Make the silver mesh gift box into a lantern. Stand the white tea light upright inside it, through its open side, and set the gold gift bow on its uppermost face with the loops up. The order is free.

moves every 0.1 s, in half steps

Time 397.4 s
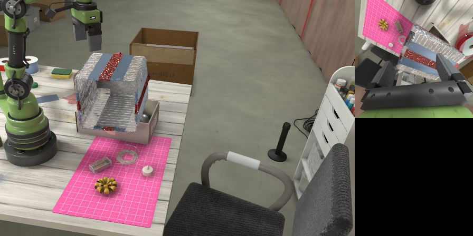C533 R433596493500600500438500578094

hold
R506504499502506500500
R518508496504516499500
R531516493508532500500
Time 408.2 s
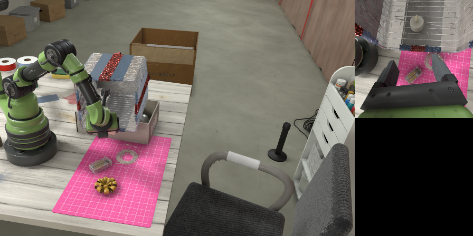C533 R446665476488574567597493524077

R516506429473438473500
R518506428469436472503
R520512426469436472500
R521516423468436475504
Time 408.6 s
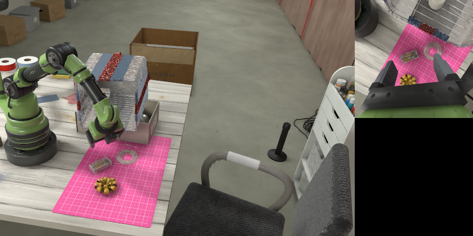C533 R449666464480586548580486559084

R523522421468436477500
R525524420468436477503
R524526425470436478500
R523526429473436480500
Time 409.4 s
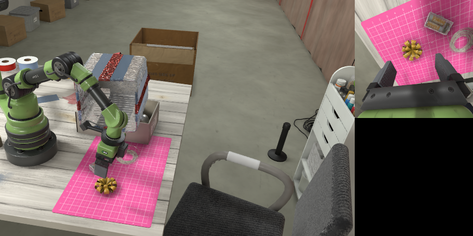C533 R456676442482598506522498598091

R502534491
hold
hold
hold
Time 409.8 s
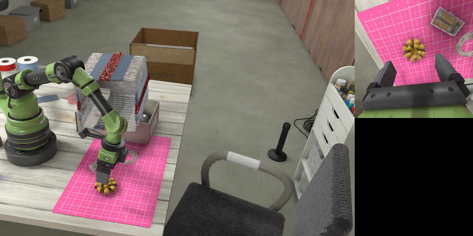C533 R456680441483599503517500599091

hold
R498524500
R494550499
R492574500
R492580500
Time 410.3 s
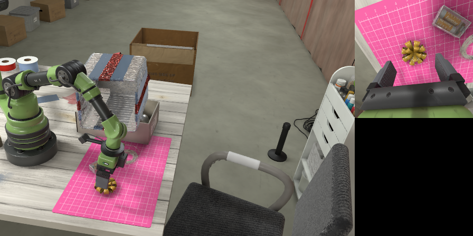C533 R455687441483599503517500598091

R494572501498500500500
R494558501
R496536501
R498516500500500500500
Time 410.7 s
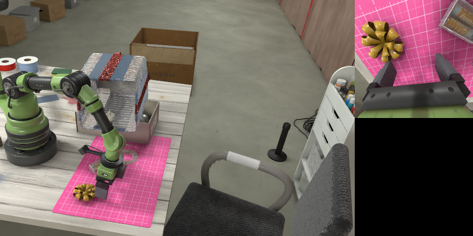C533 R454698441483598502517501598091

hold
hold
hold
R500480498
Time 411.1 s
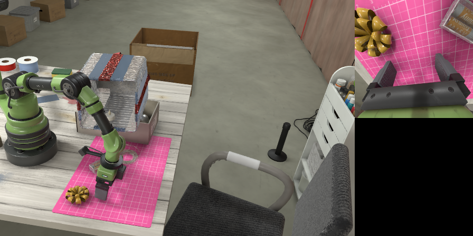C533 R454698441483598502517501598091

R497460497500496502500
R484438491498482511500
R466430487497466521500
R452438480493452532500
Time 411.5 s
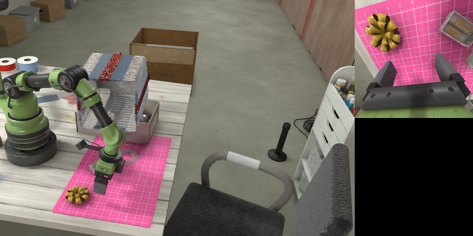C533 R452690440478598500509502600091

R445450474492444537500
R443464468493442541500
R447470465493444543500
R453476466495450540500
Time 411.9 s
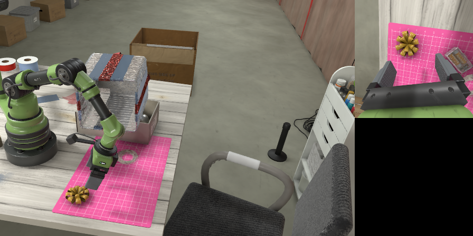C533 R443682435460590486476504597091

R462480470493456534500
R472484476496466528500
R481486482497474521500
R489492488497484513500
